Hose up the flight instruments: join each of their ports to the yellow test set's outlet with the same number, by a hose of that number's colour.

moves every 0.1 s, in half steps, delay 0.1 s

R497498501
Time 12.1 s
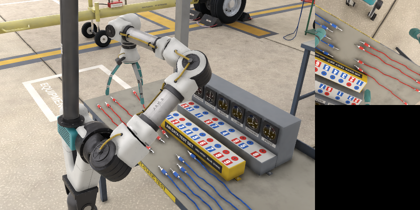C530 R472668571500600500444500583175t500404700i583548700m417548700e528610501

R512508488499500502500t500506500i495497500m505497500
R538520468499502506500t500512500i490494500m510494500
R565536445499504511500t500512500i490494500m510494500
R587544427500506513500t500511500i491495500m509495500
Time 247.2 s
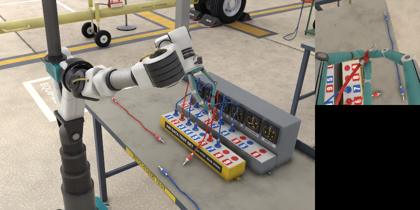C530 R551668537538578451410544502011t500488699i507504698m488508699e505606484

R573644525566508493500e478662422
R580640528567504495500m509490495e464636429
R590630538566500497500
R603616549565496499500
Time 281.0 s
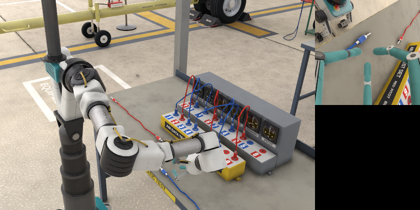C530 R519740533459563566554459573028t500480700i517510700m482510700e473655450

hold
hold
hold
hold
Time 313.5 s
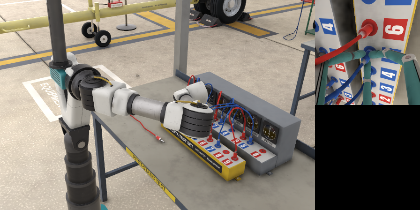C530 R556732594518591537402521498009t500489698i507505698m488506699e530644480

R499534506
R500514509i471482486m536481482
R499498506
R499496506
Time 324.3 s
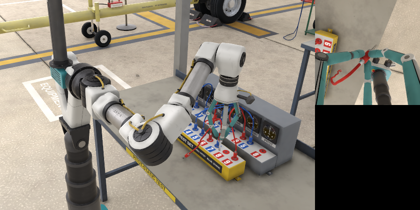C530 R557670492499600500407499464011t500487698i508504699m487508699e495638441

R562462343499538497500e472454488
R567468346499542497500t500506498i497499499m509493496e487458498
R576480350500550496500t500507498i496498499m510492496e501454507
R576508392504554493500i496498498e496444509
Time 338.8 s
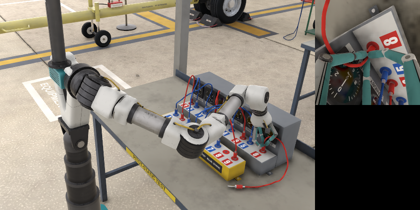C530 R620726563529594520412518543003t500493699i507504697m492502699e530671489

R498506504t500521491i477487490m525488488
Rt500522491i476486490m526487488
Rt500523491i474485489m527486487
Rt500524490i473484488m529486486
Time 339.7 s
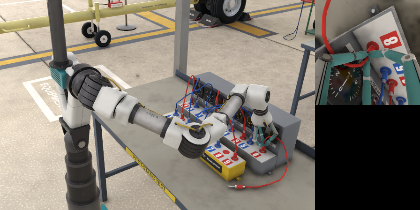C530 R621726563528594520411517543003t500493699i507504698m492502699e531670490

R492486498t500487501i511506502m490508501
R483474489500498500500t500487501i511507503m489508502
R470462476500496500500t500491501i505504502m495503501
R450462457500494500500t500496500i500501500m499500500
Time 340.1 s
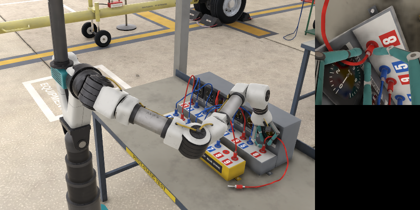C530 R619724562527594520411517542031t500477699i519511700m481511700e530669487

R434464440500494500500t500502500i499499500m501499500
R421456425500494500500
R416440418t500503500
R411426414500496500500
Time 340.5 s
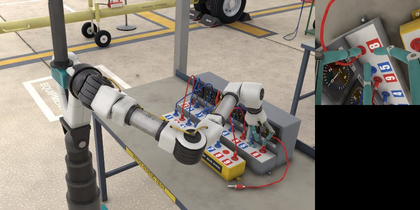C530 R609718552527594521410517540028t500479699i518510700m482510700e525666476

R408424414496494503500
R402452418482488513500
R400490428465480525500
R401534442451474536500
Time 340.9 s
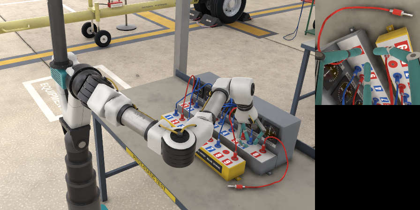C530 R594708538524595517408517535028t500480700i518510700m482510700e516655459

R407564454446470542500e528526538
R409580459446470547500
R410584460447470548500
R416580463453472546500
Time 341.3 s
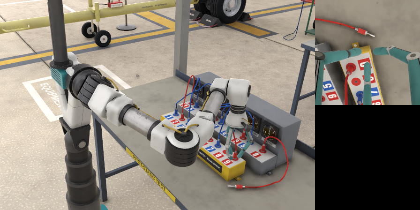C530 R577719528500600491401502517028t500480700i518510700m482510700e518657463

R427572468459476542500e526528546
R450548480472484529500e520510532
R472522488e512502517
hold
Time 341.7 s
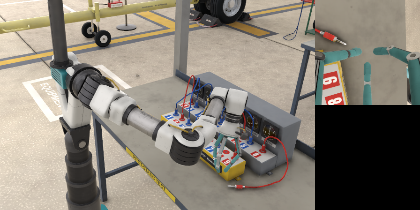C530 R565730522482593469402482506028t500480700i518510700m482510700e523662470

hold
hold
R497498501500500500500
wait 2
R497500501
hold
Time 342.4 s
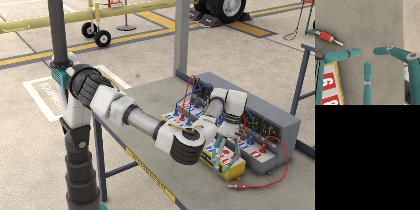C530 R564730521480593468402481505028t500480700i518510700m482510700e523662471

hold
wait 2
R496496503
R496496504 B500499500
R495496506 B500497500
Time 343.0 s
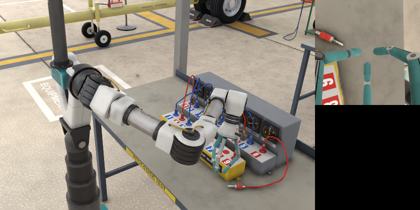C530 R564730521480593468402481505028t500480700i518510700m482510700e523662471

R492498507 B500496500
R491498509 B500495500
R490498511 B500494500
R488498514 B500493500
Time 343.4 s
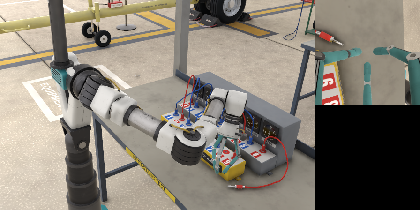C530 R564730521480593468402481505028t500480700i518510700m482510700e524662470

R488498516 B500493500
R484498519 B500492500
R483496521 B500490500
R482496522 B500489500
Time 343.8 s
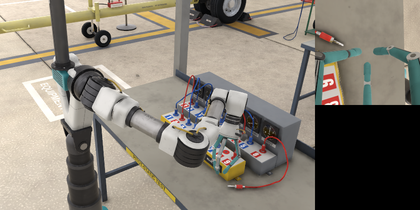C530 R565730521481593468402481505028t500480700i518510700m482510700e526663468

R482498522 B500489500
R480498526 B499488500
R477496529 B499487500
R477496529 B500486500
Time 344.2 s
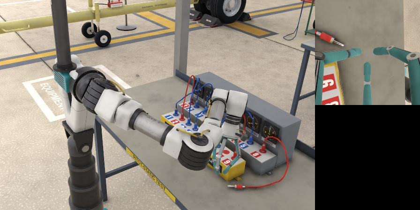C530 R565730521481593468402481505028t500480700i518510700m482510700e530664466

R477498529 B500486500
R477498533 B500485500
R475498532 B500485500
R474496534 B500484500
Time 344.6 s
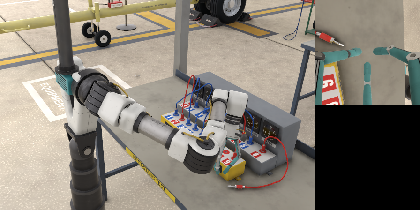C530 R565731521481593468402481505028t500480700i518510700m482510700e534665463

R473498536 B500484500
R472496538e510502521 B500483500
R473498536e510498521 B500483500
R472498538e510498521 B500482500
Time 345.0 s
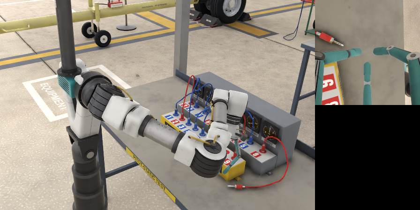C530 R565730521481593468402481505028t500480700i518510700m482510700e539666461

R471498537e509504522 B500482500
R472496538e510506525 B500482500
R472498538e509504522 B500483500
R472498539e510502525 B500483499
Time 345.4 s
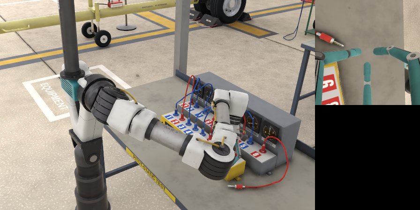C530 R565730521481593468402481505028t500480700i518510700m482510700e545667458

R470498539e510502525 B499483499
R470496539e510502525 B499482500
R471496537 B500482500
R473498536 B500483500
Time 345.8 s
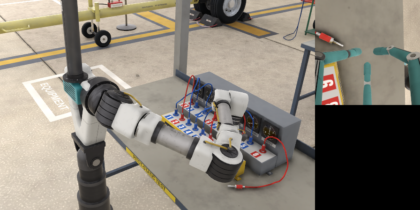C530 R564730521481593468402481505028t500480700i518510700m482510700e551667456

R475498537 B500483500
R473496536 B500484500
R473496536 B500484500
R474498534e507502526 B500485500
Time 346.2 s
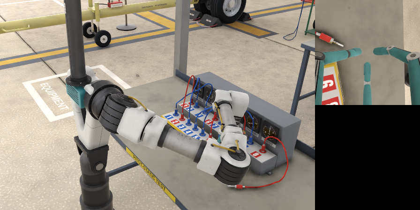C530 R565730521481593468402481506028t500480700i518510700m482510700e556668455

R474498534e506502523 B500485500
R476498530e506500523 B500486500
R476498530e505502521 B500486500
R478496527 B500487500
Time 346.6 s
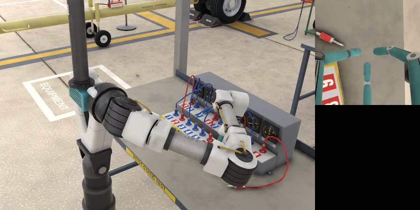C530 R565730521481593468402481505028t500480700i518510700m482510700e561669454

R480496528 B500488500
R481498524 B500489500
R481498524 B500489500
R482498522 B500490500
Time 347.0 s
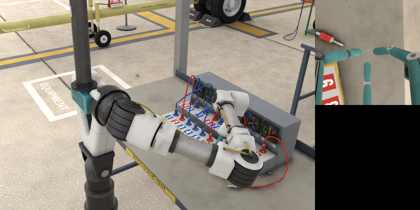C530 R565730521481593468402481506028t500480700i518510700m482510700e566670454

R484498519 B500491500
R485498517 B499492500
R488498516 B499493500
R488496514 B500495500
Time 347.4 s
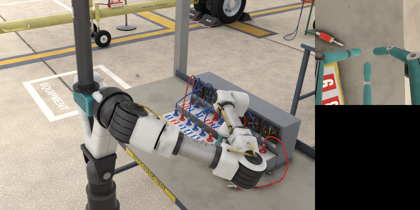C530 R564730521480593468402481506028t500480700i518510700m482510700e568670453

R490496511 B500496500
R491498509 B500497500
R492498507 B500497500
hold
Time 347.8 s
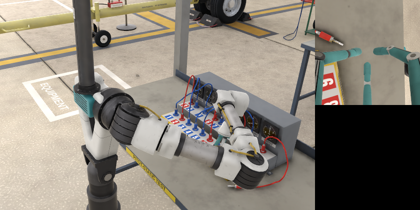C530 R564730521480593468402481506028t500480700i518510700m482510700e569671454

R496498503
hold
hold
R518500500502522505500e504472482
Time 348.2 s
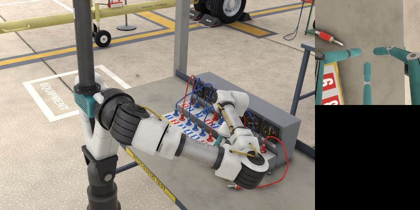C530 R564730521480593468402481506028t500480700i518510700m482510700e569671454

R539502497501548512500e509446473
R568504494499578520500e510432467
R582506492497594525500e506450474
R593508493491604531500e502478487
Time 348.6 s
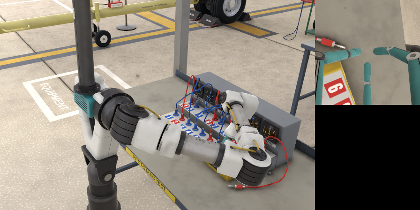C530 R570731521466591475409474532028t500480700i518510700m482510700e571662450

R593512493485604535500e501500507
R589522493479598539500e503516530
R577534493479586539500e506524547
R555556496483562530500
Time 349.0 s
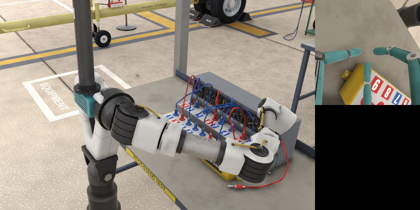C530 R582733521442581494443465574028t500480700i518510700m482510700e571662451

R530572497488538519500
R510576498
R498568499
R491554500
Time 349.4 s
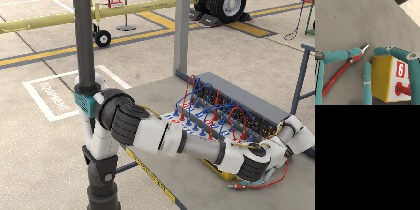C530 R589743521430572506471465589028t500480700i518510700m482510700e571668459

R488542501
R491526500
R493512501
hold
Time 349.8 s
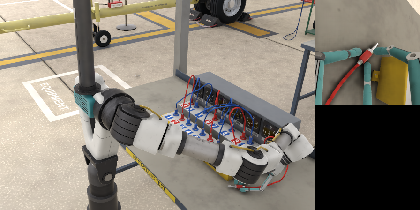C530 R588751521430572506472465589026t500481699i518510700m483510699e570672460

hold
Rt500503501i495497500m503497500
hold
Rt500503501i495497500m503497501
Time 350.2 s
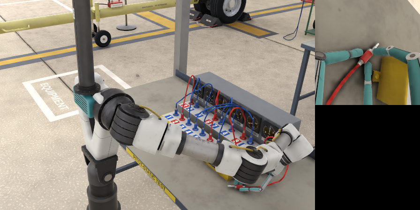C530 R588751521431572506472466589021t500485699i515509700m485510699e570672461

Rt500499501i495497500m503497501
Ri495497499m499499500
Rt500502500m502497499
Rt500506498i492496496m508494496
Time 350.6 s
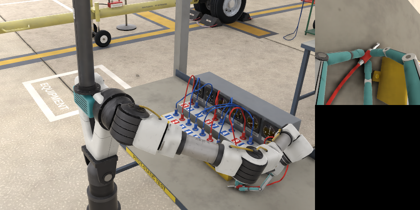C530 R588751521431572506472465589015t500486699i511506700m487509700e570672461

Rt500508498i490495496m511492496
hold
Rt500507498i489494496m509493497
hold
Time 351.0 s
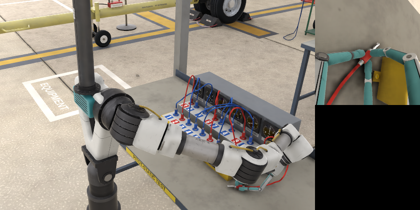C530 R588751521431572506472465589013t500487699i511506699m489508699e570672461

hold
R496466500499500497500
R495428502499500493500e508460470
R495380502499498475500t500506498i495497499m507493497e510418431
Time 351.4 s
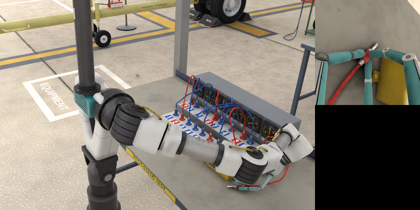C530 R588748522431572506471466590010t500487699i507504698m489508699e570670458

R489350499499498457500t500505498i501500500m506493497e503396403
R482338500498496437500e492396389
R478340500496496422500e482408393
R476340504497494416500t500506498i499499500m506492497e480420414
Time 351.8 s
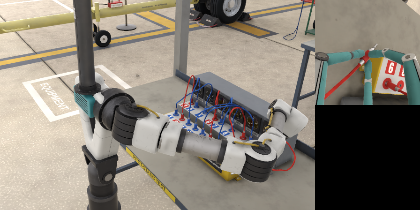C530 R588727521451587504463476589011t500487699i508504698m489508699e571657446

R476336504497492416500e482428437
R467340513498490432500t500507498i498499500
R454350524498490454500t500508497i497498499m508491496
R428394547499488475500m509491496
